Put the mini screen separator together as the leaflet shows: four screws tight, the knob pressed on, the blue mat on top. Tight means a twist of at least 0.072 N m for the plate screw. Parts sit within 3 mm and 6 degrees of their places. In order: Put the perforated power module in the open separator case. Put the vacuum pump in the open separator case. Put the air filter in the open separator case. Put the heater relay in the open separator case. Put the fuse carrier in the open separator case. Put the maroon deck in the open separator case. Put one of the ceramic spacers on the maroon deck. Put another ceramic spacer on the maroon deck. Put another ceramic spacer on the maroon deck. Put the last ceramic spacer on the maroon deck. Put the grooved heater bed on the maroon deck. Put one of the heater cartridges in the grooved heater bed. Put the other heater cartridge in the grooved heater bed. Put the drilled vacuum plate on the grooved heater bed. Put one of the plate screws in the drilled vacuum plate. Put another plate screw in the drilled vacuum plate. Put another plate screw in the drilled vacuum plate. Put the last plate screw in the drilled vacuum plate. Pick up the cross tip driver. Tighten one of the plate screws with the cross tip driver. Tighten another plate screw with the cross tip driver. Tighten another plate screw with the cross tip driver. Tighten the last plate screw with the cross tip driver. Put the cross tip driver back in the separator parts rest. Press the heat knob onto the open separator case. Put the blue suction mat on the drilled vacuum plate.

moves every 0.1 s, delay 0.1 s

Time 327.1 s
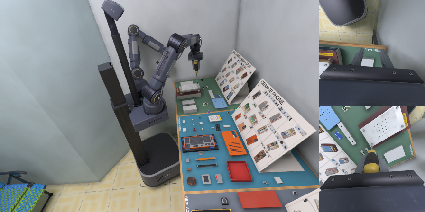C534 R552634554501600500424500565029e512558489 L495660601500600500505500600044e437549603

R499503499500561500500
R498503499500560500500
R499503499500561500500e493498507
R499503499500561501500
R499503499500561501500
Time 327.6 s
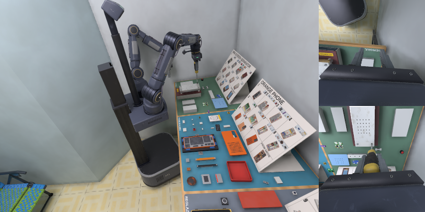C534 R552634554500600500519500598029e507556493 L495660601500600500505500600044e437549603

R498503499500560500500
R498503499500560500500
R499503499501558500500
R499503499501538500500
R499503500500517500500
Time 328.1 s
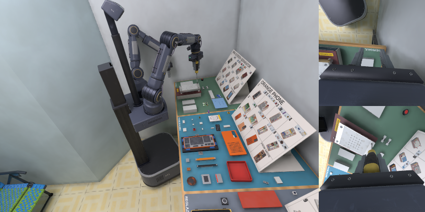C534 R552634554500600500593500537029e502554497 L495660601500600500505500600044e436549603

hold
hold
R499497499501497500500
R499492498501490500500
R497488498501472500500
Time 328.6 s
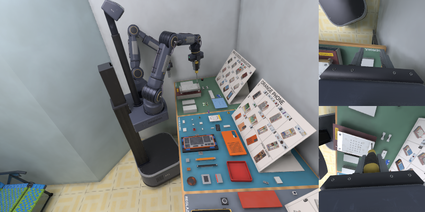C534 R552634554500600500594500535029e502554497 L495660601500600500505500600044e436549603

R494489497500454500500
R491494495500444500500
R488497494500442501500
R483498493500441501500
R480498491500441500500
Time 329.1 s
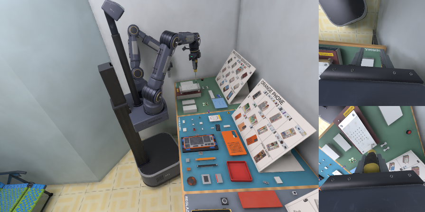C534 R548631553500600500536500593029e504553490 L495660601500600500505500600044e436549603

R477498490500442500500
R475497489500441500500
R474497488500442500500
R473497488500443500500
R472498488500442500500
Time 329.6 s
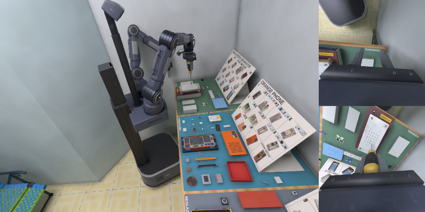C534 R536630548500600500437500578029e501550479 L495660601500600500505500600044e436549603

R473498488500443500500
R474498489500442500500
R475498489500442500500
R477498490500443500500
R479498491500443500500
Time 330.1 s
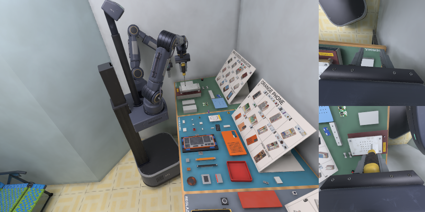C534 R524629543500600500400500495029e499549471 L495660601500600500505500600044e436549603

R481498491499441500500e502502488
R485498493499442500500
R490498495500442500500
R493499496500445500500
R496499497500466500500
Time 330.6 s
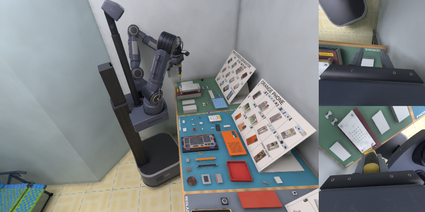C534 R515629539500600500462500407029e500550465 L495660601500600500505500600044e436549603

R498499499500487500500
hold
hold
R499503499
R499507499
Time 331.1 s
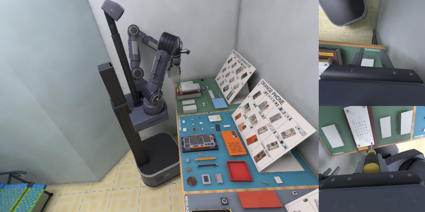C534 R514629539500600500482500402029e500550465 L495660601500600500505500600044e436549603

R499510499
R499510500500499500500
R499509500
R499507500
R499504499
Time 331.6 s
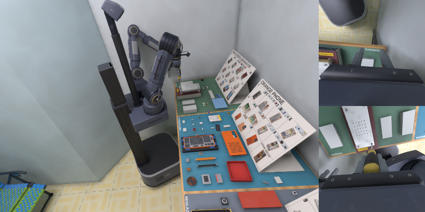C534 R514633539500600500483500402029e502551466 L495660601500600500505500600044e436549603

R499502499500504500500
R500502499501524500500
R500502499500546500500
R500502500500558500500
R499502500500561500500
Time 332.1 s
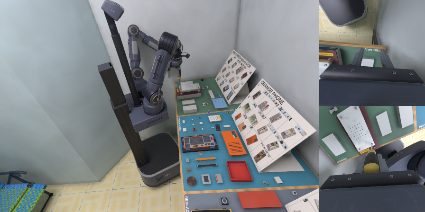C534 R514634539500600500444500417029e499550467 L495660601500600500505500600044e437549603

R499502499500561500500
R499502499500560500500
R500502499500562500500
R500502499500560500500
R500502499500561500500
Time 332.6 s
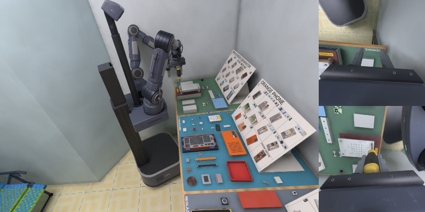C534 R514634540500600500400500509029e495548469 L495660601500600500505500600044e437549603

R500502499500562500500
R499502498500561500500
R499502498500560500500
R499502498500561500500
R499502499500561500500
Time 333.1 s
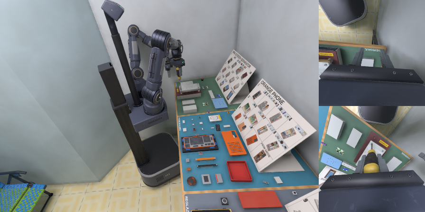C534 R515634539500600500460500592029e491546470 L495660601500600500505500600044e437549603

R499502498500562500500
R499502498500560500500
R499503498500560500500
R499503499500561500500
R498503499500562500500
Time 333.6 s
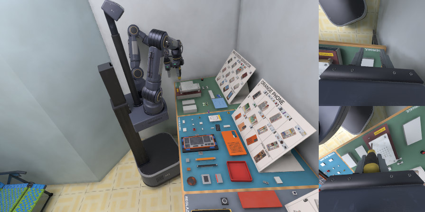C534 R515634539500600500552500585029e488545472 L495660601500600500505500600044e437549603

R498502499500562500500
R498502499500560500500
R499502499500556500500
R499502499500537500500
hold
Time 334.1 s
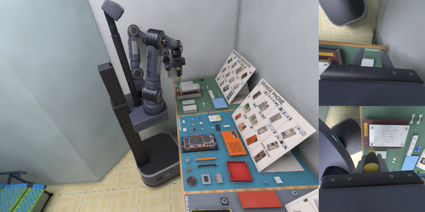C534 R514634539500600500600500496029e484544474 L495660601500600500505500600044e437549603

hold
hold
R499498499
R499495499501497500500
R499494499500477500500
R499497499500455500500
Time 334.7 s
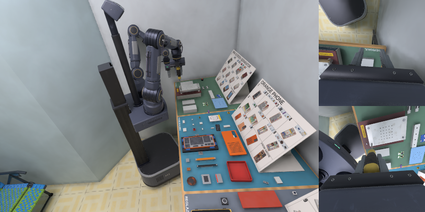C534 R514633539500600500599500484029e484544474 L495660601500600500505500600044e437549603

R500499499500442500500
R500499499500439500500
R499499499500441500500
R499500499500441500500
R500500499500440500500
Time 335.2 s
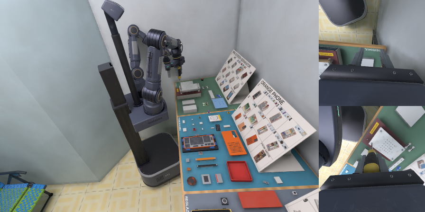C534 R515632539500600500571500571029e487545472 L495660601500600500505500600044e436549603

R500499499500439500500
R499499500500441500500
R499499500500440500500
R499500500500440500500
R499499500500439500500
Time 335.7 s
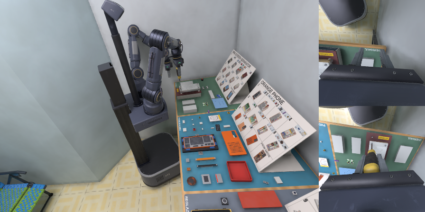C534 R515632539500600500463500593029e491546470 L495660601500600500505500600044e436549603

R499499500500439500500
R499499499500440500500e511504496
R499500499500441500500
R499500499500441500500
R499499500500439500500
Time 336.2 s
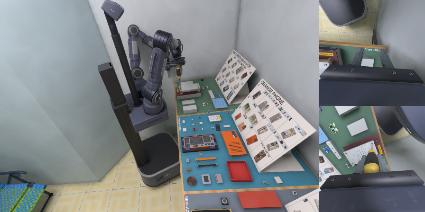C534 R515632539500600500403500523029e494547468 L495660601500600500505500600044e437549603

R499499500500439500500
R499499499500439500500
R498499499500441500500
R498499499501439500500
R499500499501444500500
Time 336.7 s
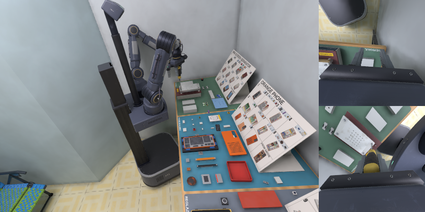C534 R514632539500600499442499419029e499550466 L495660601500600500505500600044e437549603

R499504499500463500500
R499506499500490499500
R499505499500521500500
R500502499500545500500
R500502499500558500500
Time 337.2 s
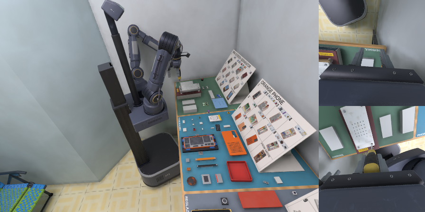C534 R514634539500600500462500408029e500550467 L495660601500600500505500600044e437549603

R500502499500561500500
R500502499500561500500
R500502499500561500500
R499502499500561500500
R499502499500560500500
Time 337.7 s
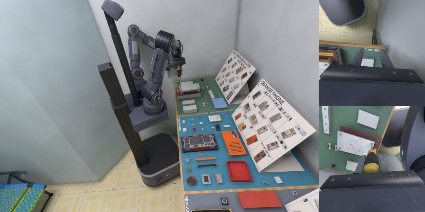C534 R514634539500600500401500488029e495548469 L495660601500600500505500600044e437549603

R500502499500561500500
R500502499500561500500
R500502499500562500500
R499502499500561500500
R499502498500561500500
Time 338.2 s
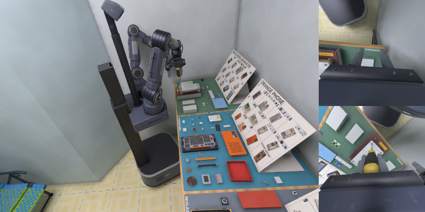C534 R515634539500600500442500582029e491546471 L495660601500600500505500600044e437549603

R499502498500561500500
R499502498500562500500
R499502498500563500500
R499502498500561500500
R499502499500562500500
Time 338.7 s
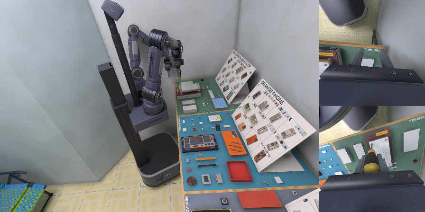C534 R515634539500600500544500590029e488545472 L495660601500600500505500600044e437549603

R498502499500561500500
R498502499500562500500
R498502499500561500500
R499502499500558500500
R499502499501538500500
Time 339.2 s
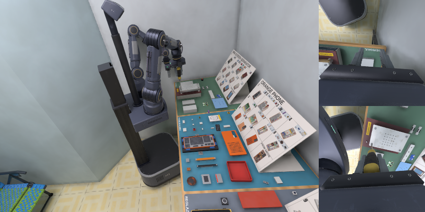C534 R514634539500600500600500506029e484544474 L495660601500600500505500600044e437549603

R499502499501517500500
hold
hold
R499498499
R499495499500496500500
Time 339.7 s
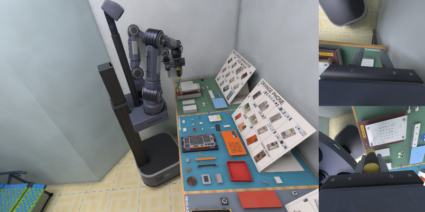C534 R514634539500600500598500482029e483544474 L495660601500600500505500600044e437549603

R499495499500476500500
R500497499500455500500
R500499499500443500500
R500499499500440500500
R499499499500440500500
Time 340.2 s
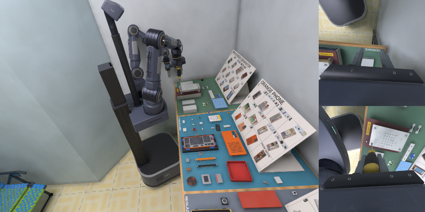C534 R514633539500600500589500545029e486544472 L495660601500600500505500600044e436549603

R499499500500440500500
R499499500500440500500
R500499500500441500500
R500499499500440500500
R499500499500440500500
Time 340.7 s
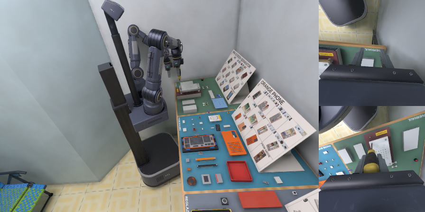C534 R515632539500600500505500600029e489545471 L495660601500600500505500600044e437549603

R499500500500439500500
R499499500500440500500
R499499500500440500500
R499499499500440500500
R499500499500440500500
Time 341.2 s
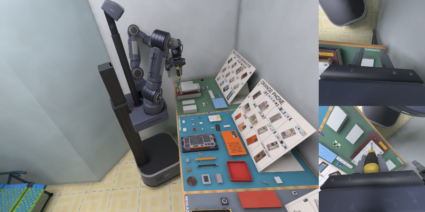C534 R515633539500600500414500551029e492547469 L495660601500600500505500600044e437549603

R499499499500440500500
R499499500500440499500e511505496
R499499500500440499500
R499500499500441500500
R498500499500440500500
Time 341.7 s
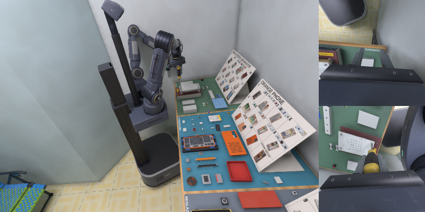C534 R514633540500600500414500449029e497549467 L495660601500600500505500600044e436549603

R498499499500441500500
R499500499500443500500
R499503499500463500500
R499506499500488500500
R499504499500521500500
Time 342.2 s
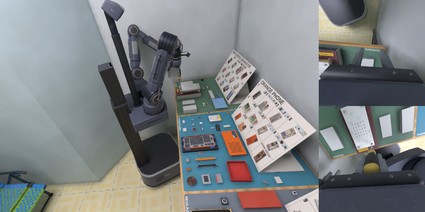C534 R514633539500600500480500402029e500550466 L495660601500600500505500600044e436549603

R500502499500546500500
R500502499500558500500
R500502500500561500500
R499502499500560500500
R500502499500562500500
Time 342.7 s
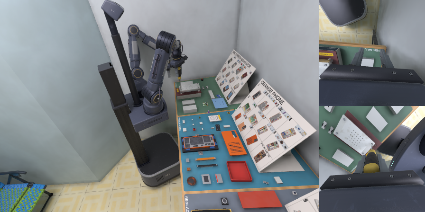C534 R514634540500600500415500447029e497548468 L495660601500600500505500600044e437549603

R500502499500563500500
R500502499500562500500
R499502499500562500500
R499502499500560500500
R499502499500561500500
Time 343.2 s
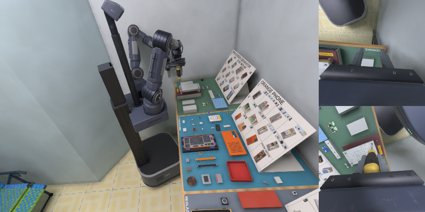C534 R515634540500600500413500550029e493547470 L495660601500600500505500600044e437549603

R500502498500562500500
R499502498500562500500
R499502498500562500500
R499502498500561500500
R499502498500561500500
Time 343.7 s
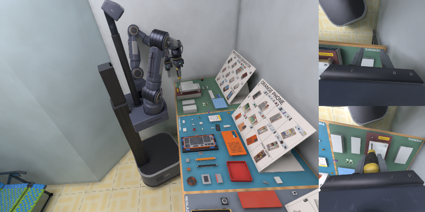C534 R515634539500600500502500600029e489545472 L495660601500600500505500600044e437549603

R499502498500562500500
R499502499500562500500
R499502499500561500500
R499502499500561500500
R498502499500561500500
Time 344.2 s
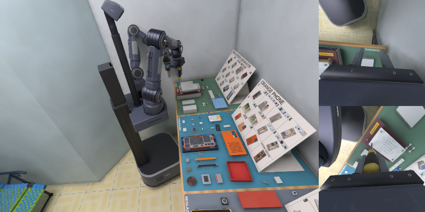C534 R515634539500600500589500546029e485544474 L495660601500600500505500600044e437549603

R498502499500558500500
R499502499500539500500
hold
R499502499501503500500
hold
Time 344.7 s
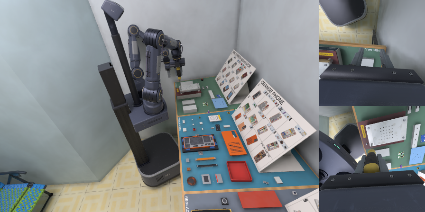C534 R514634539500600500599500483029e483544475 L495660601500600500505500600044e437549603

hold
R499498499
R499495499500497500500
R499495499500477500500
R499497499500455500500
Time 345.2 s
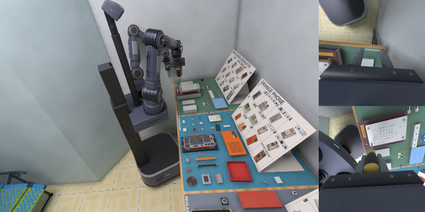C534 R514633539500600500599500488029e483544474 L495660601500600500505500600044e436549603

R500499499500443500500
R500499499500441500500
R500499500500440500500
R500499499500439500500
R499499499500440500500
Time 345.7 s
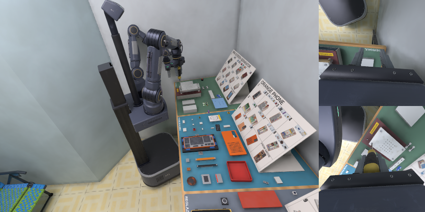C534 R515633539500600500564500577029e487545472 L495660601500600500505500600044e436549603

R499499499500439500500
R499500500500439500500
R500500500500439500500
R499499500500440500500
R499499500500440500500
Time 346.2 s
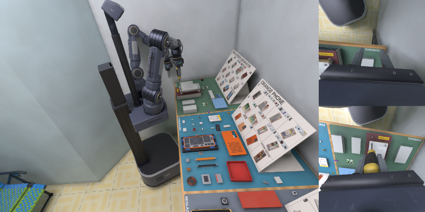C534 R515633539500600500461500592029e490546470 L495660601500600500505500600044e436549603

R499499500500441500500
R499499499500440500500
R499499499500440500500
R499500499500440500500
R499500500500439500500
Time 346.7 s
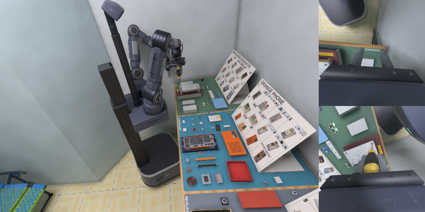C534 R514633539500600500401500512029e494547469 L495660601500600500505500600044e436549603

R499499499500439499500
R499499499500441499500
R498499499500440500500
R498500499500439500500
R499500499500444500500
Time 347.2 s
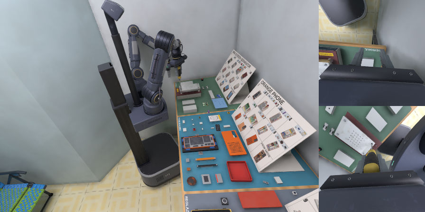C534 R514633539500600500443500418029e498549467 L495660601500600500505500600044e436549603

R499503499500464500500
R499506499500489500500
R499505499500521500500
R500502499500546500500
R500502499500558500500
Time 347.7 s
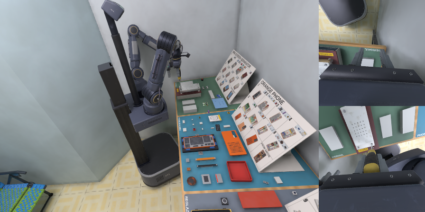C534 R514634539500600500463500407029e498549467 L495660601500600500505500600044e437549603

R500502500500562500500
R500502499500561500500
R500502499500562500500
R500502499500561500500
R499502499500561500500
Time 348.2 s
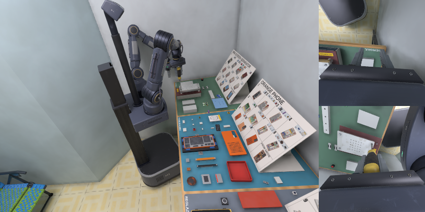C534 R514634540500600500401500487029e494547469 L495660601500600500505500600044e437549603

R499502499500562500500
R499502499500562500500
R500502499500561500500
R500502498500562500500
R499502498500560500500
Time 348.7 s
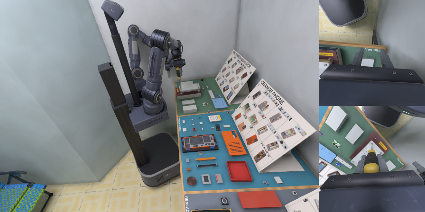C534 R515634540500600500442500581029e490546471 L495660601500600500505500600044e437549603

R499502498500562500500
R499502498500561500500
R499502498500561500500
R499502499500562500500
R499502499500562500500
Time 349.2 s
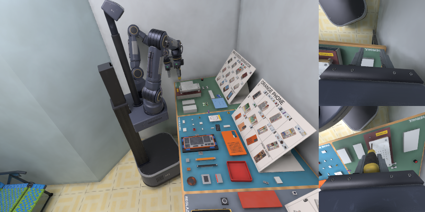C534 R515634539500600500544500590029e486544473 L495660601500600500505500600044e437549603

R499502499500561500500
R498502499500561500500
R498502499500560500500
R498502499500558500500
R499502499501538500500
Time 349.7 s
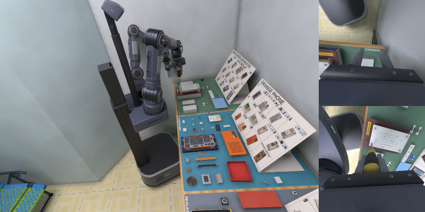C534 R514634539500600500600500506029e483543475 L495660601500600500505500600044e437549603

R499502499501516500500
R499502499
hold
R499501499
R499498499
R499495499500497500500
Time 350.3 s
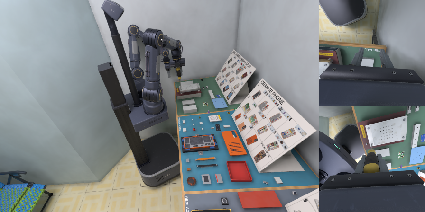C534 R514634539500600500598500483029e482543475 L495660601500600500505500600044e437549603

R499494499500477500500
R499496499500455500500
R500499500500443500500
R500500500500441500500
R500500500500439500500
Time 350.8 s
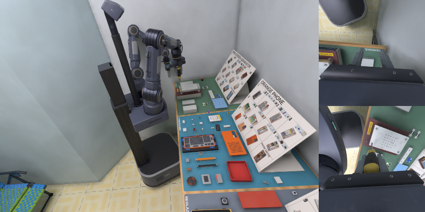C534 R515633539500600500584500554029e485544473 L495660601500600500505500600044e436549603

R499499499500440500500
R500499499500441500500
R499499499500441500500
R499500500500440500500
R499499500500439500500
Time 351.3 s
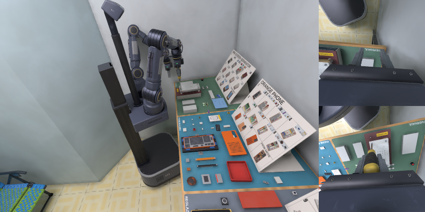C534 R515633539500600500494500600029e488545471 L495660601500600500505500600044e436549603

R500499499500439500500
R499499499500440500500
R499500499500439500500
R499500500500440500500
R499499500500440500500
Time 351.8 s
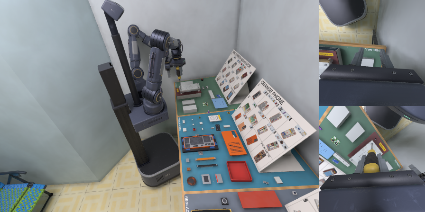C534 R515633539500600500409500542029e492546470 L495660601500600500505500600044e436549603

R499499500500440499500
R499499499500440499500e510504495
R498500499500439500500
R499500499500440500500
R499499499500439500500
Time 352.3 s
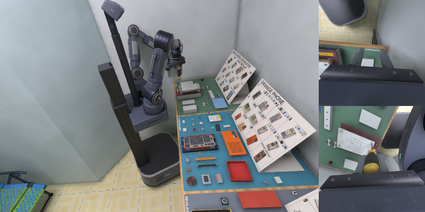C534 R514633539500600500420500440029e496548468 L495660601500600500505500600044e437549603

R499499499500440500500
R499500499500444500500
R499503499500464500500
R499506499500490500500
R499505499500522500500
